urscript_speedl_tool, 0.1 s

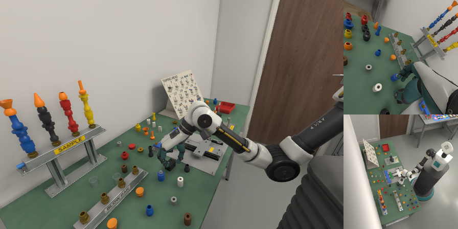R -4 430 454, 0 100 1, -98 0 -22, 32, tips 15 23 124, 24 70 125, 6 70 125, -10 40 66, -21 39 60. Base. Camera 510, -1 44 90, 100 1 0

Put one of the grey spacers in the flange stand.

speedl(in_tool([0.004, -0.003, -0.003, 0.00, 0.00, 0.00]), a=5)
rq_move(170)
set_thumb([0.000, 0.000, 0.000])
set_index([0.000, 0.000, 0.000])
set_middle([0.000, 0.000, 0.000])
set_ring([0.000, 0.000, 0.000])
set_little([0.000, 0.000, 0.000])
set_base([-0.069, 0.152, 0.22])
